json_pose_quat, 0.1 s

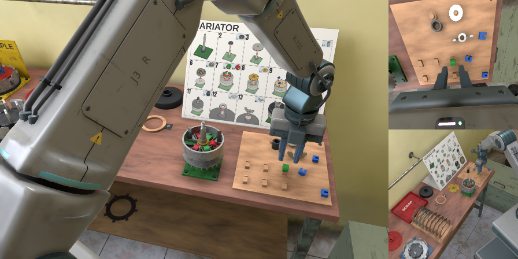R 615 -107 63, 0 0 -100, 32 -95 0, 24. Camera 72 -212 578, 63 44 -64, 56 -83 -2
{"arm": {"position": [0.615, -0.107, 0.063], "rotation": [0.001, 0.987, 0.163, -0.001], "gripper": 0.024}}

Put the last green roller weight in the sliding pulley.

{"arm": {"position": [0.614, -0.107, 0.059], "rotation": [0.001, 0.986, 0.166, -0.001]}}
